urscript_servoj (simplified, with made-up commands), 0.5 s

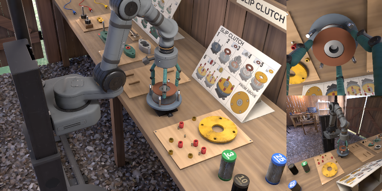R joints 20 -26 9 127 -13 51 -38, 477 -20 106, 0 1 -100, -50 86 0, 108. Torso joints 748. Base. Camera -142 -1132 1027, 33 72 -60, 91 -42 -1
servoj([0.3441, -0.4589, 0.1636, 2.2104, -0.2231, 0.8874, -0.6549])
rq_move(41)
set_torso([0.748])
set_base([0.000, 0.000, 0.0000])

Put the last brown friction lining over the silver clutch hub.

servoj([0.3438, -0.4581, 0.2560, 2.2814, -0.1647, 0.6918, -0.6046])
rq_move(57)
